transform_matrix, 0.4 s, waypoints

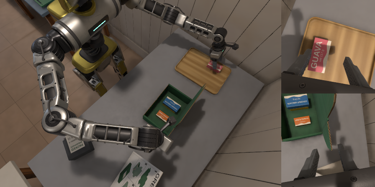R 604 -180 243, 22 31 -93, 97 -1 23, 42. L 616 437 84, 40 1 -92, 5 -100 1, 71. Base. Camera 578 -301 926, -24 30 -92, 79 62 0
right matrix: -0.064 0.974 0.216 0.604 0.951 -0.005 0.308 -0.180 0.301 0.225 -0.927 0.243; gripper: 0.042
left matrix: 0.916 0.045 0.399 0.616 0.045 -0.999 0.011 0.437 0.399 0.008 -0.917 0.084; gripper: 0.071
base: 0.000 0.000 0.000

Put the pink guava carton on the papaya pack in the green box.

right matrix: -0.064 0.974 0.215 0.604 0.951 -0.005 0.308 -0.180 0.301 0.225 -0.927 0.243
left matrix: 0.915 0.046 0.402 0.619 0.044 -0.999 0.015 0.446 0.402 0.004 -0.916 0.083
base: -0.001 0.000 0.000
